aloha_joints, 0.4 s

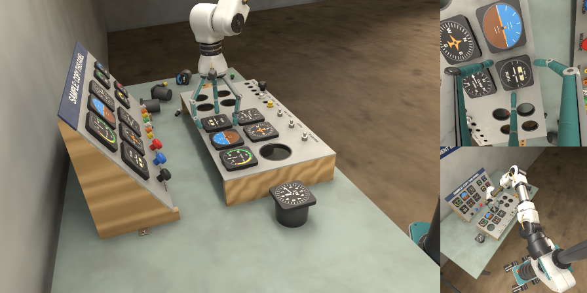R joints 44 111 -97 97 105 -38 77, 116 -758 907, 1 0 -100, -17 -99 0, 105, tips 0 -59 199, 51 29 200, -51 30 200. Torso joints 510. Base. Camera 988 -411 1392, -79 -31 -53, -32 94 -8
[0.765, 1.943, -1.699, 1.696, 1.833, -0.664, 1.346, 0.60, 0.000, -0.059, 0.199, 0.051, 0.029, 0.200, -0.051, 0.030, 0.200, 0.510, 0.000, 0.000, 0.000]

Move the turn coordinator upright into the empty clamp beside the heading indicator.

[0.763, 1.928, -1.710, 1.687, 1.832, -0.650, 1.348, 0.49, 0.000, -0.048, 0.199, 0.041, 0.024, 0.200, -0.042, 0.024, 0.200, 0.510, 0.000, 0.000, 0.000]
